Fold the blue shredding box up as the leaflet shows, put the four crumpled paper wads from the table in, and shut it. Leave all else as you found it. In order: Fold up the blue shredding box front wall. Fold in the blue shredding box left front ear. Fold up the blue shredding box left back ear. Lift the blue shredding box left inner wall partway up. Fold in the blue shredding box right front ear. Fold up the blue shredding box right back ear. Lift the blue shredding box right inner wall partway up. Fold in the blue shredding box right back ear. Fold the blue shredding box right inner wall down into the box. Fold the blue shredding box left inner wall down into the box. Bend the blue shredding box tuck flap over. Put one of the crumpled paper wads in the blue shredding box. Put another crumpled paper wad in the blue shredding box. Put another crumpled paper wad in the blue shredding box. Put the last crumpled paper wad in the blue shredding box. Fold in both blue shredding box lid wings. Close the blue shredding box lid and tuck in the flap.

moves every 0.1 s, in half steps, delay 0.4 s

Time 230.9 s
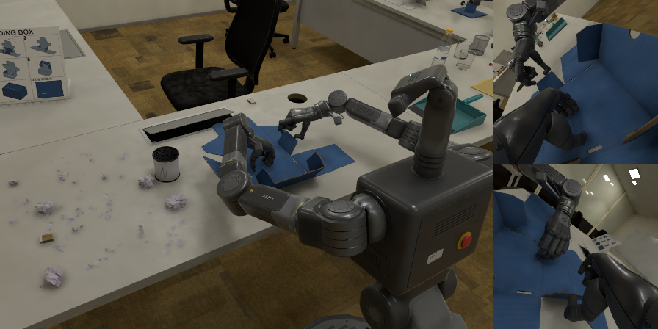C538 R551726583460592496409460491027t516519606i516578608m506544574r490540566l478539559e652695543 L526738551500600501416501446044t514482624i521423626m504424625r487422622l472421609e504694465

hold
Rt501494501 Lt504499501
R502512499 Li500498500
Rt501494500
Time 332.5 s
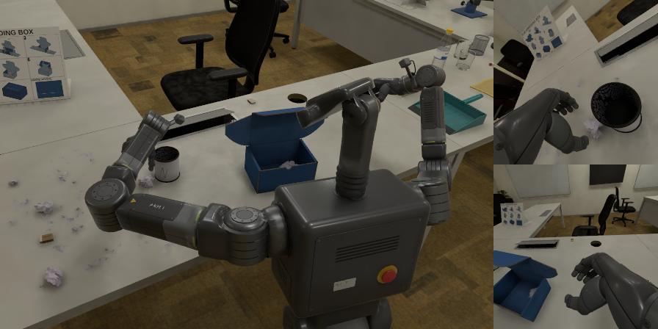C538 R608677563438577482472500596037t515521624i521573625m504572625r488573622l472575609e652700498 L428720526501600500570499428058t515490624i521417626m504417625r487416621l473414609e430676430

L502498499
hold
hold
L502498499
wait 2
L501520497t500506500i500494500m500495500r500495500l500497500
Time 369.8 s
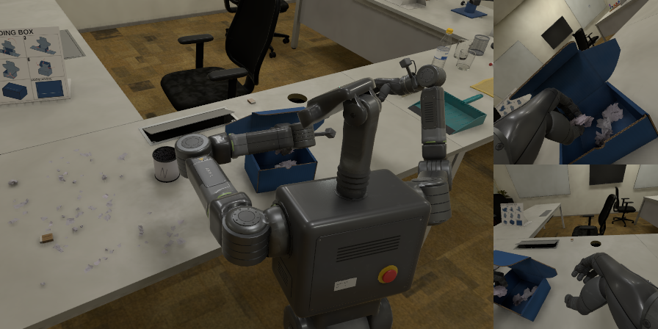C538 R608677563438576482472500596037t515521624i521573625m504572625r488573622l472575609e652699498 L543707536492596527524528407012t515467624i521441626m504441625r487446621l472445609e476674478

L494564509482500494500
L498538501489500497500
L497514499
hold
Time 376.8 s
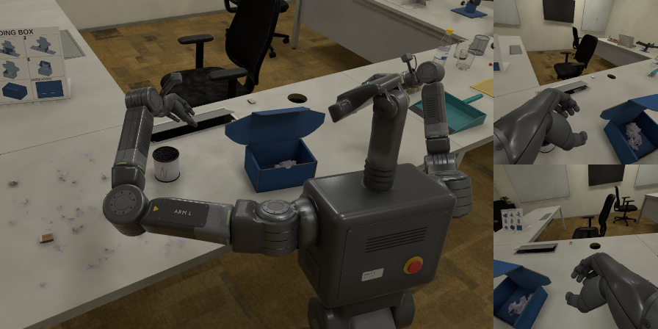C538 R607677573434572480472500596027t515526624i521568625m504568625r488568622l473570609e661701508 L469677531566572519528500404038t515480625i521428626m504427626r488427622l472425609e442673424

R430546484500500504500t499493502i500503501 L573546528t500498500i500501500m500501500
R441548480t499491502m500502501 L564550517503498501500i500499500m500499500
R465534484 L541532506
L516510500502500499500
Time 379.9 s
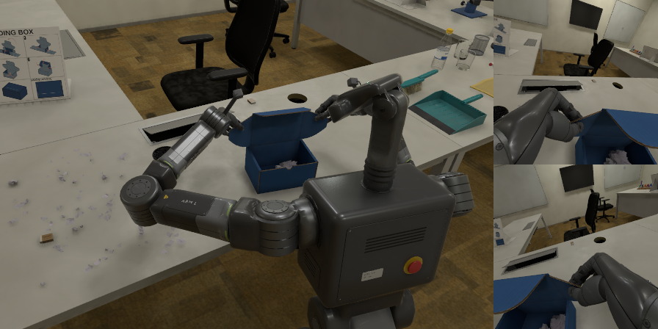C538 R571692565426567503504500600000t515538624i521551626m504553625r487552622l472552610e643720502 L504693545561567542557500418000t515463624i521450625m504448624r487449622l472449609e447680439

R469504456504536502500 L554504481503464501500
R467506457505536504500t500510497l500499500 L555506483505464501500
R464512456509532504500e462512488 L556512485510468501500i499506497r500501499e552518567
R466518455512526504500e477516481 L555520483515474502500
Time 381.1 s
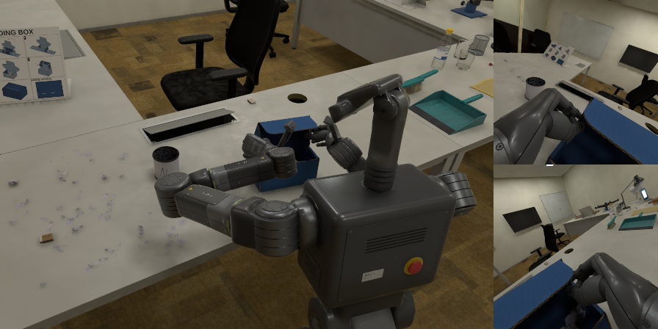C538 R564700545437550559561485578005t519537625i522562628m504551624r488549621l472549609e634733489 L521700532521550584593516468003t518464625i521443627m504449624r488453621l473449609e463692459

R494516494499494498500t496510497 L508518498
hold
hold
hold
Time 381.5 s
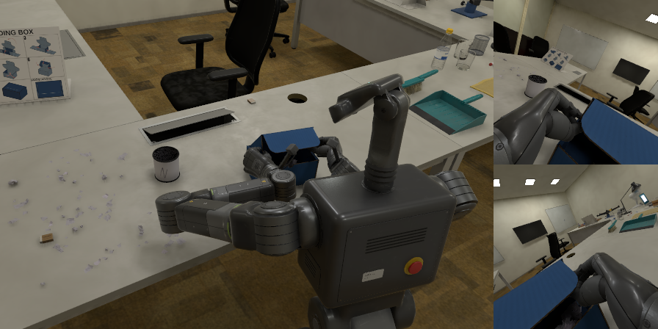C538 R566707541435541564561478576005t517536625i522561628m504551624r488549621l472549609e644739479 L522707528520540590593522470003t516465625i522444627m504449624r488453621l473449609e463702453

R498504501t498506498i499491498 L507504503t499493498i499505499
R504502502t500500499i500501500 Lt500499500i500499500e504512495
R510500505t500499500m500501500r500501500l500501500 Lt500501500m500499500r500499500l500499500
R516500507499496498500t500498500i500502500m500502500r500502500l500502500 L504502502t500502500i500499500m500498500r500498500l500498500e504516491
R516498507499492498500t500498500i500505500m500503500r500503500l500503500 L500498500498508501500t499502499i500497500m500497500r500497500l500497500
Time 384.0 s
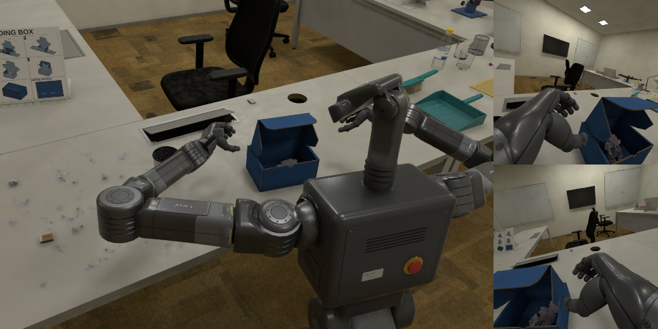C538 R586686547425566509498483599047t515516624i521578625m504577625r488578622l473580609e693686489 L499693527572554543529532410047t515484624i521422625m504422625r488422622l472419609e441665413

R469464507492494467500 L491496543501532525500e535456573
R468464505494494466500 L498498543502532522500e531480570
R470464504495496468500 L509500546505532520500e530500576
R467464504494496466500 L526512554510532520500e526530580
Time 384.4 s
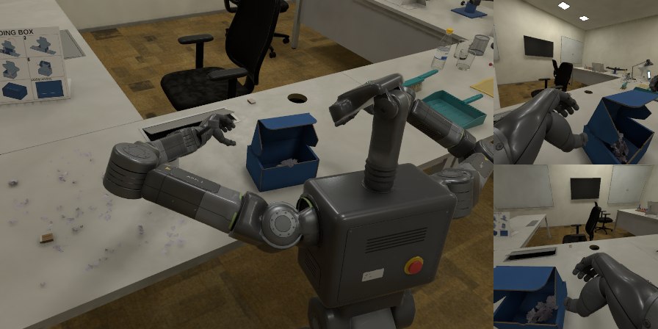C538 R582681548438578505493488599047t515516624i521578625m504577625r488578622l473580609e683685500 L497693533571563532509536407047t515484624i521422625m504422625r488422622l472419609e445645425

R464466506494494466500 L544522565514532515500
R450472502495492468500 L560536569518530510500e533568590
R433476498498490471500 L573540570520530506500
R416484493502488473500 L575544569522528505500
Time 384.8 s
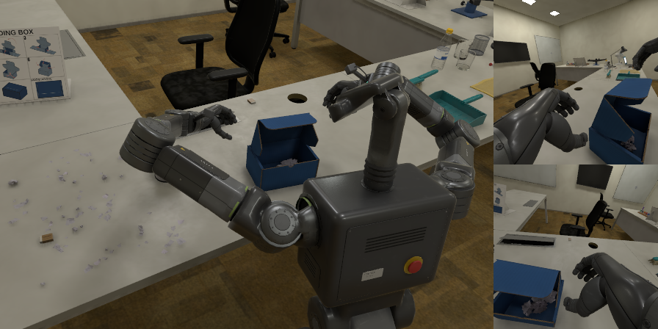C538 R576674550458591498487496599047t515516624i521578625m504577625r488578622l473580609e667676513 L497693543565574517481538410047t515484624i521422625m504422625r488422622l472419609e452640440

R404490488506486475500 L578542567522528505500
R400496486505484478500 L575548555516522504500
R403500486506484480500 L574554537511514503500
R423518488505488485500 L568560520507506500500
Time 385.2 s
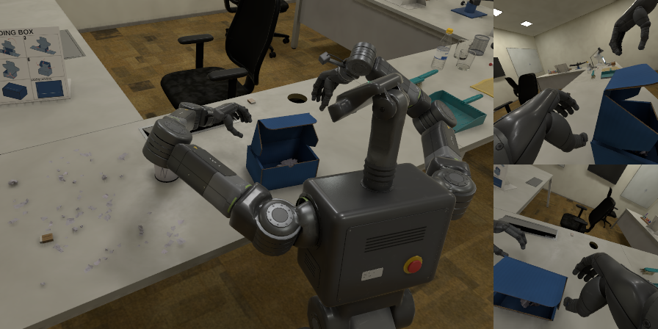C538 R565669550480598493481503598047t515516624i521578625m504577625r488578622l473580609e649665520 L510701558563577512458546422047t515484624i521422625m504422625r488422622l472419609e460652459

R445538491505492490500 L565560507
R474536495e478510499 L543542502
R493514497502498499500 L521516499
hold
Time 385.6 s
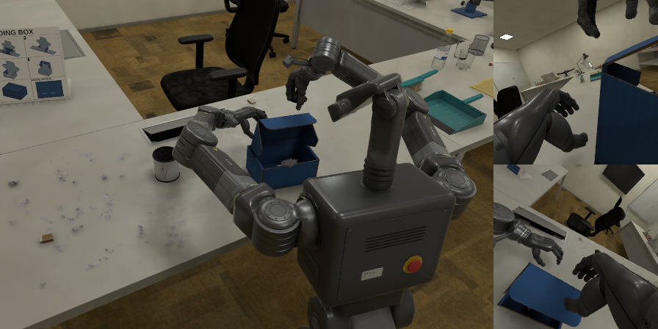C538 R545670548497600495470504595047t515516624i521578625m504577625r488578622l473580609e626657521 L526713568562577511446553434047t515484624i521422625m504422625r488422622l472419609e475665475

L501496497
hold
R502500499
R503514498 L505498492
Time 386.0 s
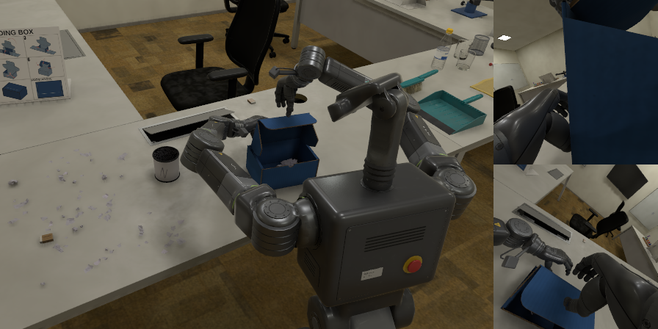C538 R540675547501600497468503595047t515516624i521578625m504577625r488578622l473580609e620658521 L533720569563577511446554435047t515484624i521422625m504422625r488422622l472419609e479671478

R505530497 L511498484
R506538494 L510496485
R506534491
R505528490511502503500
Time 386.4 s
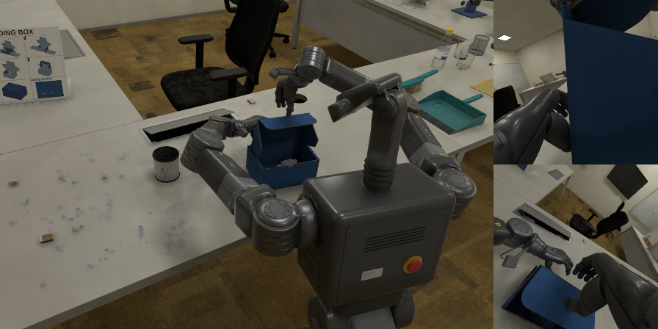C538 R540676547501600497468503595047t515516624i521578625m504577625r488578622l473580609e620658521 L533720569563577511446553435047t515484624i521422625m504422625r488422622l472419609e479671478

R505524490523502507500
R504524491521500508500
R503530493512500504500
R503532493505500501500
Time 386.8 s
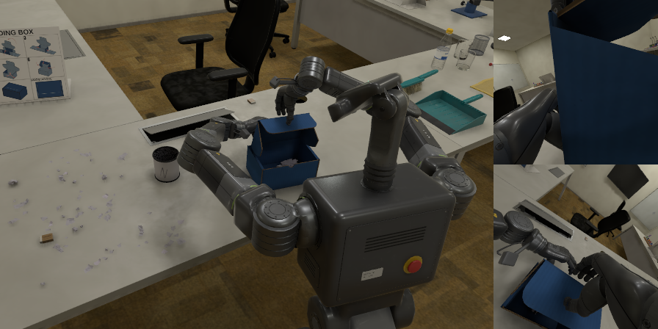C538 R540683546501600498468502595047t515516624i521578625m504577625r488578622l473580609e622662522 L534720567563577511446554435047t515484624i521422625m504422625r488422622l472419609e477670477

R504536491504500502500
R505540485508498502500i500499500e514520501
R507542481512500504500i500498500
R509538480518500506500
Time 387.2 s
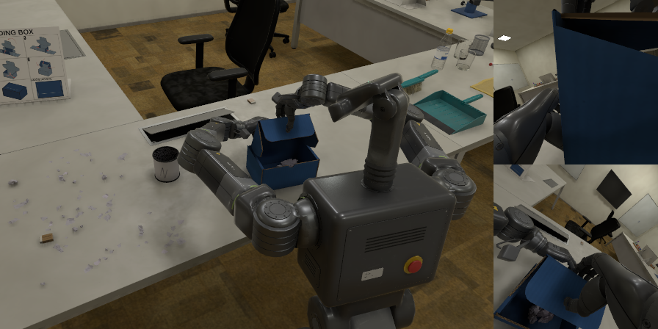C538 R541689545497599510469489594047t515516624i521579625m504578625r488578622l473580609e625667522 L534720567563577511446554435047t515484624i521422625m504422625r488422622l472419609e477670477

R509534480523500507500
R506530480523500507500i500499500
R506530480523500507500t500505500i500497500l500496500
R505522485515500505500t501510499i500495500m500497499
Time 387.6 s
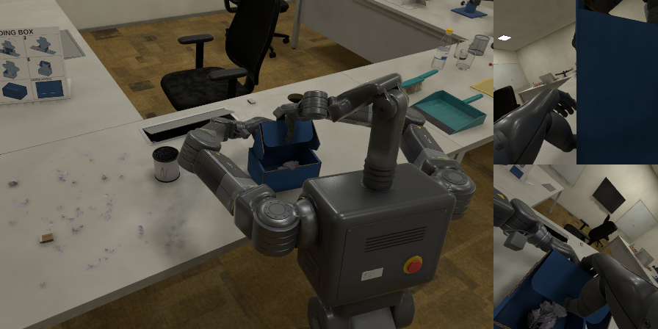C538 R541696543494598518469481593049t515515624i521579625m504579626r487579622l473580609e628671522 L534720567563577511446554435047t515484624i521422625m504422625r488422622l472419609e477671477

R504512491507500503500t501514498i500492499m500495499r500498500l500498500
Rt500509499i500494499r500497500l500498500
Rt500504500r500499500
R502506499t499500500i500496500
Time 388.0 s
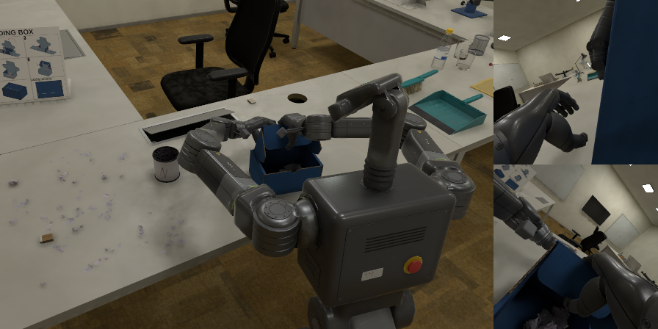C538 R542701540488593535470463588048t515517624i521580625m504580626r487579622l473578609e631676522 L534720567563577511446554435047t515484624i521422625m504422625r488422622l472419609e477671477

Rt500499500i500497500m500498500
Rt500498500i500498500r500499500l500498501
hold
Rt499498500m500499500l500499500
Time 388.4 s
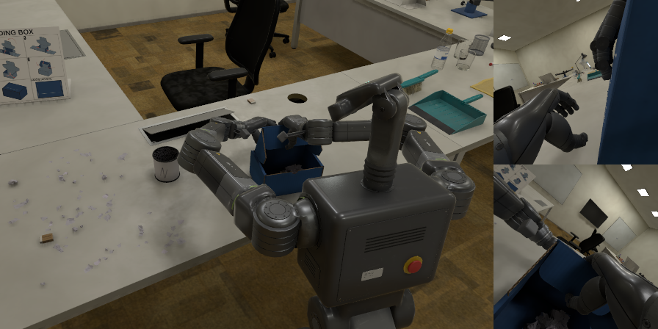C538 R542701540488592536470462588040t515523624i521578625m504578625r487578622l473577609e632677522 L534720567563577511446554435047t515484624i521422625m504422625r488422622l472419609e477671477

Ri500499500l501500500
R501510497
R502512496
R503516493503500501500l499500500
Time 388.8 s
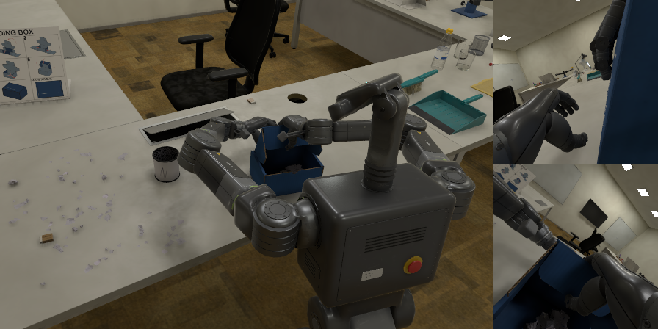C538 R542701540488592536470462588042t515520624i521578625m504577625r487577622l473577609e632677522 L534720567563577511446554435047t515484624i521422625m504422625r488422622l472419609e477671477

R502520492505500501500t500499500r500501500
R504522491509502504500r500499500
R504522488512502504500
R505524485513500506500
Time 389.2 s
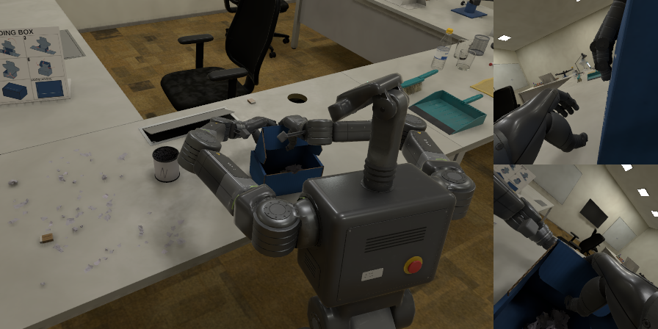C538 R542701540488592537470461587045t515519624i521578625m504578625r487577622l473578609e632677522 L534720567563577511446554435047t515484624i521422625m504422625r488422622l472419609e477671477

R505528485511500507500l501497501e503516498
R504532488511502507500
R504534488511502507500
Rt500505500i500498500m500498500l500501500
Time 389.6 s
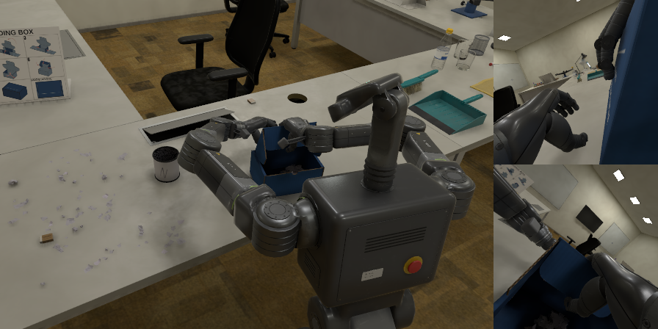C538 R543702539487589544471454584046t515516624i521578625m504577625r487577622l472582608e632678522 L534720567563577511446554435047t515484624i521422625m504422625r488422622l472419609e477671477

R502500496i500498500m500499500r500499500
hold
Rt501504500 L501498497
Rt501503500i500499500
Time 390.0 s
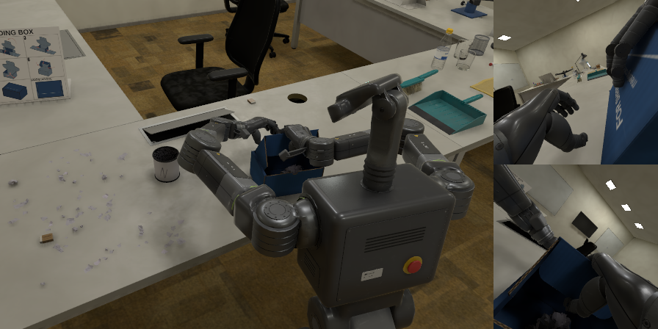C538 R543706537484585551472447580047t515515624i521578625m504577625r487577622l473579609e632681521 L534720567563577511446553435047t515484624i521422625m504422625r488422622l472419609e477671477

R501498497 L502498496500502500500
R503494493496502500500 L508498486
R504490488490504499500t500503500 L513498476500504500500
R506486482489504497500 L515498470500506500500
R506486482489504497500 L515498470500506500500
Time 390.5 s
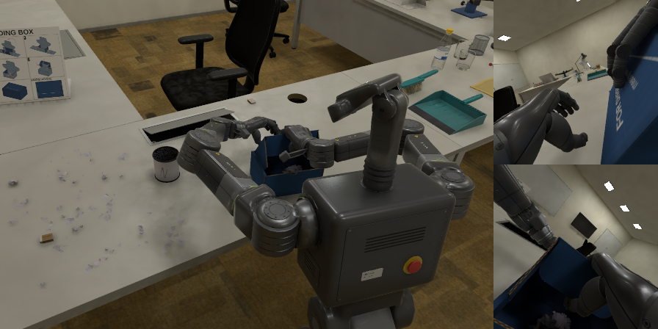C538 R543706537484584551473446580046t515516624i521578625m504577625r488576622l472581609e632681521 L534720567563577511446554435047t515484624i521422625m504422625r488422622l472419609e477671477

R505488485486504497500t501503500 L514498473500504500500
R505488485486504497500 L513496476501504502500
R505486485489502497500 L508496483
R507490484492502498500
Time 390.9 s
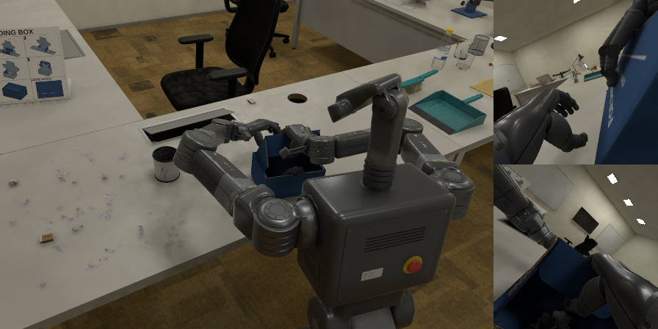C538 R544705535486588546474452584047t515515625i521578625m504577625r488576622l472581609e631680521 L537720562563577509444553437047t515484624i521422625m504422625r488422622l472419609e475670475

R505500485504502502500 L501500497
R505510485515502505500t500503500i500499500e497504499
R505516485522500505500
R505514485523500507500
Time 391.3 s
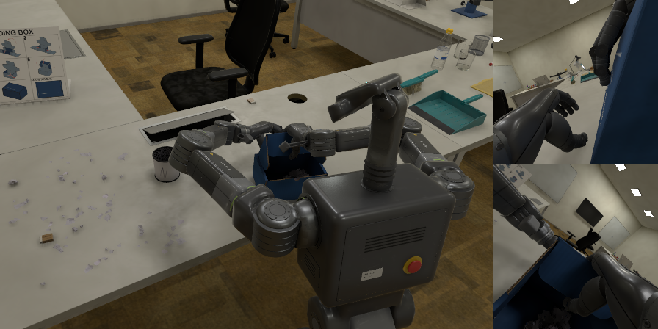C538 R545703532489592538475460588047t515515625i521578625m504577625r488576622l472581609e629679521 L539720558563577508442553438047t515484624i521422625m504422625r488422622l472419609e472668473

R505516485523500507500 L502498499
R505514485520500506500
R505514485520500506500
R504512488518500506500l500499500
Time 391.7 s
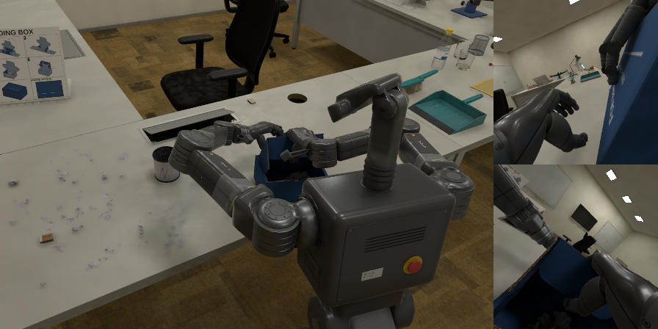C538 R546705529487587548476450584047t515515625i521578625m504577625r488576622l472581609e628680521 L539720558563577508442553438047t515484624i521422625m504422625r488422622l472419609e472668473

R504508491
R502502496504500502500
hold
hold
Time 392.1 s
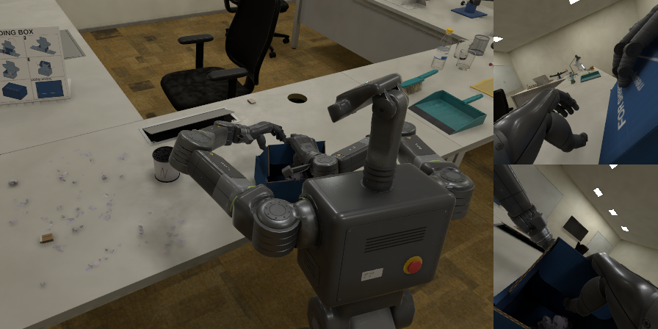C538 R546707527483578560479437575047t515515625i521578625m504577625r488576622l472581609e627683521 L539720558563577508442553438047t515484624i521422625m504422625r488422622l472419609e472668473

R498498508t500502500
R497498518t500501500i500499500e507492500
R496498524t500499500i500501500m500501500r500501500l500501500e508490502
R496498524t500498500i500502500m500502500r500502500l500502500
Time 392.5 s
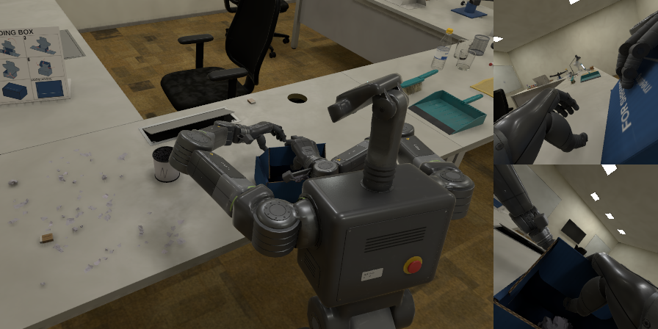C538 R546708526483576562479435573047t515515625i521578625m504577625r488576622l473580609e626684521 L539720558563577508442553438047t515484624i521422625m504422625r488422622l472419609e472668473

R496498524t500498500i500503500m500503500r500503500l500503500
R496498524497500499500t500499500m500503500r500503500
R494498525492502498500i500501500l500502500
R494496525487500498500
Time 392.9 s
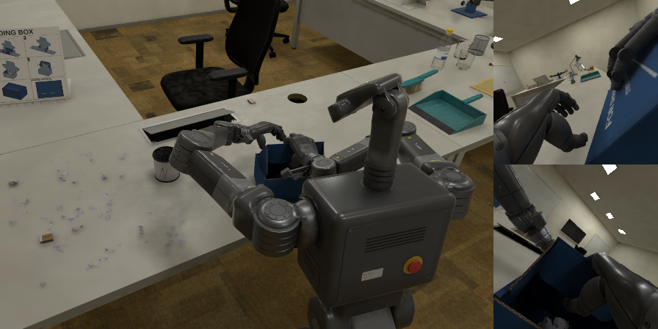C538 R546708530483576562479435573049t515514625i521579625m504577625r488576622l473581609e627683521 L539720558563577508442553438047t515484624i521422625m504422625r488422622l472419609e472668473

R497498518485500498500t500501500
R499500510484500496500i500499500m500499500
R499502505481500495500t500506500i500497500m500498500r500496500l500499500e503490501 Lt501500500
R499504505481500495500t501511499i500494500m500497500
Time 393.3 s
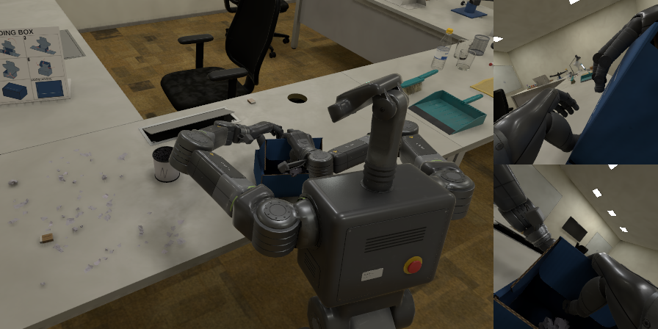C538 R544708535484579559479439576055t515511625i521581625m504581625r487579622l472584609e629682521 L539720558563577508442553438047t515484624i521422625m504422625r488422622l472419609e472668473

R499506505481500495500t501514498i500494499m500497499l500499500
R499508505481500495500t501508499i500496500l500499500 Lt502500500
R497514507480500494500i500495500m500497500
R497516507478500495500t500503500i500496500
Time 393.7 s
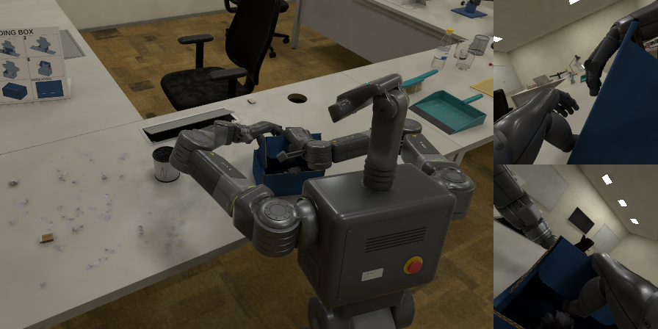C538 R544708537486586549477449583053t515512625i521580625m504579625r487578622l472583609e630681521 L538720558563577508442553438047t514484624i521422625m504422625r488422622l472419609e472668473

Rt500502500m500497500r500499500l500499500 Lt503501500
Rt500501500i500497500m500498500
Rt500501500 Lt504501500
Rt500501500r500499500l501499500
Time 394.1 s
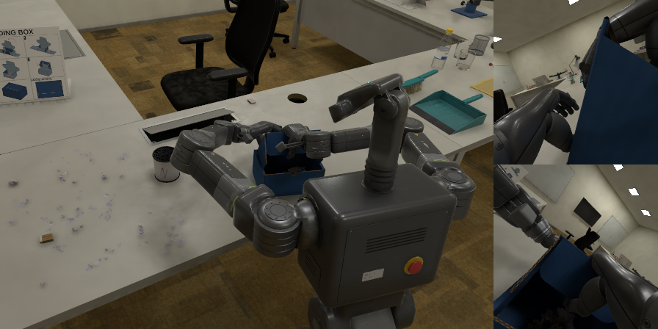C538 R544707538489591539476459588049t515516624i521580626m504579625r487578622l472582609e630679521 L538720558563577508442553439046t513483624i521422625m504422625r488422622l472419609e473668474

R500520500t500501500i500498500m500498500
R503508498496500498500t500501500i500499500m500499500r500499500l501500500 Lt503502500
R510494497499502498500t500501500i500501500m500501500r500501500l500501500
R510488494t500499500i500501500m500501500r500501500l499502500 Lt503502501
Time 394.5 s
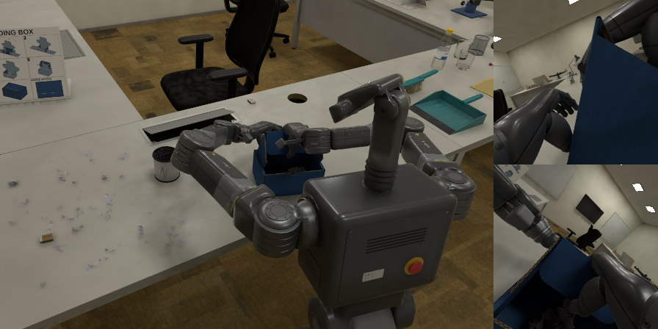C538 R544707538489592537477462589051t515514625i521580626m504580626r487578622l472581609e630679521 L538720558563577507442553439046t514483624i521422625m504422625r488422622l472419609e473669474

R509486488497502499500t500499500i500502500m500502500r500502500l499502500 Lt501502501
R504486484497502499500t500499500i500503500m500503500r500503500l500502500
R503486482497502499500t500496500i500505500m500506500r500507500l500507500e494488501 Lt499500500
R502488485497502499500t500490500i500510500m500510500r500513500l500512498 Lt498499499
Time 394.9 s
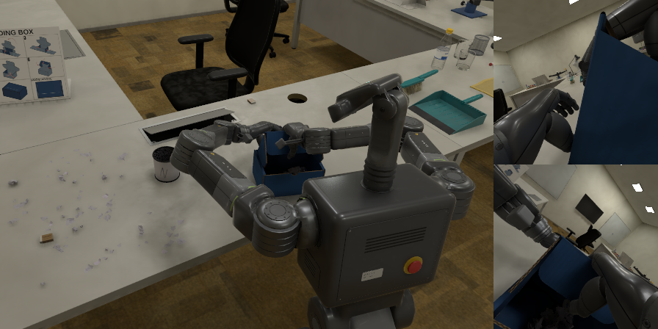C538 R544706538490592537477462589054t515512625i521581626m504581626r487579622l472581609e630679522 L538720558563577507442553438047t517484624i521422625m504422625r488422622l472419609e473668474

R503490486t500484499i500514500m500514500r500516500l500513496
R503490486497502499500t500480497i500516499m500516500r500517499l501511495
R503488486t500480494i500512498m500514499l501515491
R502490485t500486495r500508499l501514491 Lt499500500
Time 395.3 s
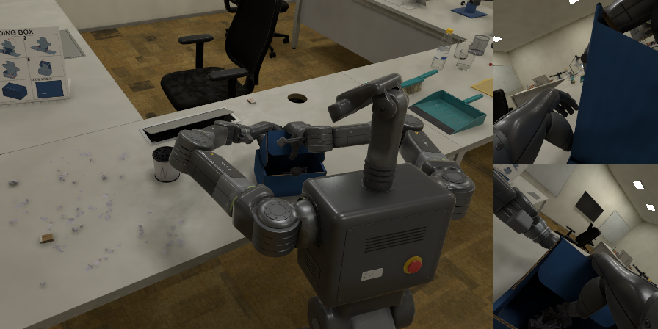C538 R545704535491593535478463590064t515506625i521586626m504585626r487584622l471588609e630677522 L539720558563577508442553438049t517486625i521422625m504422625r488422622l472419609e472668473

R502490485497502499500t500496498l500512492
R503488486492502498500t500505503i500501500l499501499e494486501
R503484486488502496500t500508504l499497502e494476501
R503480486486502497500e496472500
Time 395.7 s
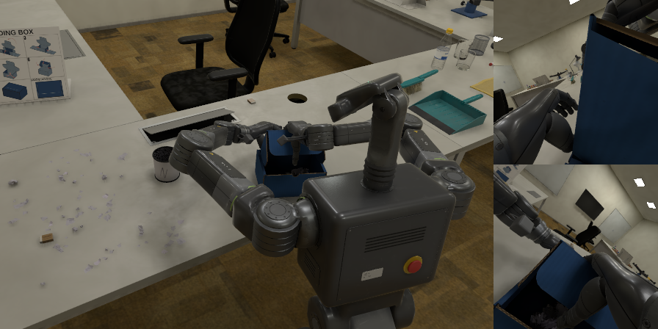C538 R546702533492594534479465591096t515483621i521604625m504604625r487603621l473603603e628676522 L539720558563577508442553438048t516485624i521422625m504422625r488422622l472419609e472668473

R502478485485502498500t500506502e496472500
R502480485485502498500t500505501e496474500
R503480486484502496500t500504501e496474500
R503480489484502496500e497472499
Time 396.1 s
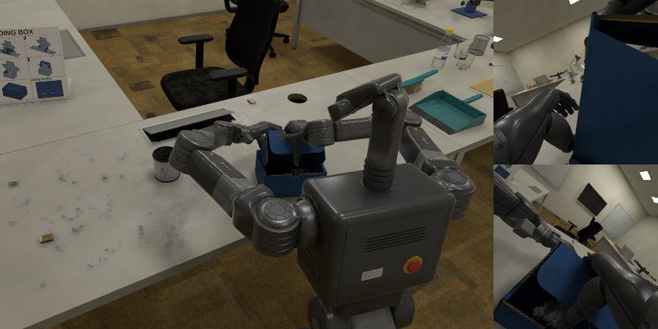C538 R546700530494596528479471594096t515484622i521607624m504606625r487606621l473604602e627673522 L539720558563577508442553438048t515485624i521422625m504422625r488422622l472419609e472668473

R503480489485502498500t500499500e497472499
R501478490485502498500t500498500e500476500
R502478492485502498500e499476498
R501478495486502497500e501472497
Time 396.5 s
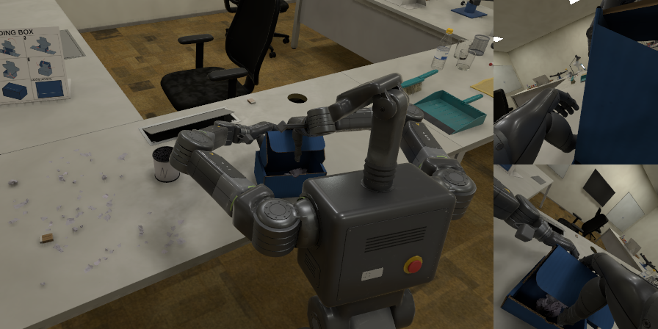C538 R547696527497599517480483597096t515490623i521606624m504606625r487606621l473603603e626667522 L539720558563577508442553438048t515485624i521422625m504422625r488422622l472419609e472668473

R501480495486502497500e499478498
Re502484499
hold
R502496499500500500500
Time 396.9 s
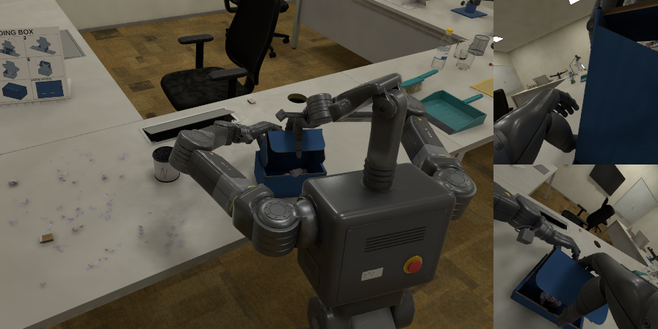C538 R547692524499600505481494598096t515488623i521606624m504606625r487606621l473603603e626662522 L539720558563577508442553438048t515485624i521422625m504422625r488422622l472419609e472668473

hold
R503498498t500504501i500498501m500496500r500496500l499497502
R504500500t500510501i500492501m500491500r500491500l500493504 L507498496500504500500
R508502502t500514501i500489501m500487500r500487500l500490505e512492500 L514498492500508500500
